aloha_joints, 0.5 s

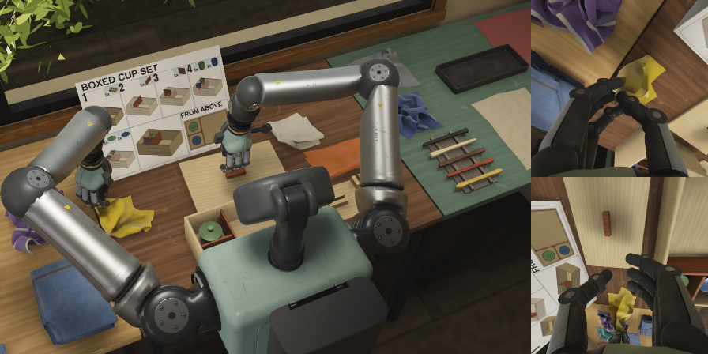R joints 120 28 -109 108 -71 14 -9, 538 -91 175, 18 9 -98, -98 1 -18, 20, tips 0 -20 145, 23 18 147, 0 18 147, -23 18 146. L joints 123 34 -129 94 -69 25 -94, 572 257 132, 0 2 -100, 51 -86 -2, 0, tips 0 4 145, 23 -4 146, 0 -13 147, -23 3 145. Torso joints 613. Base. Camera -522 378 1554, 55 -30 -78, -42 -91 5
[2.149, 0.585, -2.260, 1.642, -1.212, 0.436, -1.640, 0.00, 0.000, 0.004, 0.145, 0.023, -0.004, 0.146, 0.000, -0.013, 0.147, -0.023, 0.003, 0.145, 2.088, 0.489, -1.897, 1.888, -1.234, 0.246, -0.162, 0.16, 0.000, -0.020, 0.145, 0.023, 0.018, 0.147, 0.000, 0.018, 0.147, -0.023, 0.018, 0.146, 0.613, 0.000, 0.000, 0.000]

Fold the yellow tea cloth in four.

[2.218, 0.639, -2.326, 1.669, -1.204, 0.458, -1.984, 0.00, 0.000, -0.003, 0.142, 0.023, -0.003, 0.145, 0.000, -0.006, 0.145, -0.023, 0.004, 0.145, 2.088, 0.489, -1.898, 1.888, -1.234, 0.246, -0.162, 0.16, 0.000, -0.020, 0.145, 0.023, 0.018, 0.147, 0.000, 0.019, 0.146, -0.023, 0.018, 0.146, 0.613, 0.000, 0.000, 0.000]
